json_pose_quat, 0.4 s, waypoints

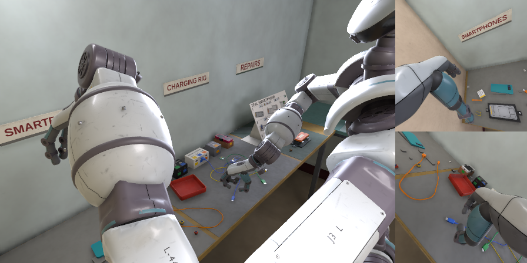R 435 -197 40, 2 0 -100, 100 7 2, 19, tips 24 31 134, 25 86 136, 9 55 93. L 621 414 488, 0 0 -100, -99 -17 1, 119, tips 22 14 152, 30 -130 154, 6 -130 154. Base. Camera 137 771 825, 41 -80 -44, -89 -46 0
{"right": {"position": [0.435, -0.197, 0.040], "rotation": [0.008, 0.682, 0.731, 0.006], "gripper": 0.019, "thumb": [0.024, 0.031, 0.134], "index": [0.025, 0.086, 0.136], "middle": [0.009, 0.055, 0.093]}, "left": {"position": [0.621, 0.414, 0.488], "rotation": [0.003, 0.764, -0.645, -0.001], "gripper": 0.119, "thumb": [0.022, 0.014, 0.152], "index": [0.030, -0.130, 0.154], "middle": [0.006, -0.130, 0.154]}, "base": [0.000, 0.000, 0.000]}

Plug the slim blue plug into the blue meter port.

{"right": {"position": [0.437, -0.197, 0.006], "rotation": [0.003, 0.686, 0.728, 0.007], "gripper": 0.012, "thumb": [0.024, 0.037, 0.134], "index": [0.025, 0.079, 0.136]}}
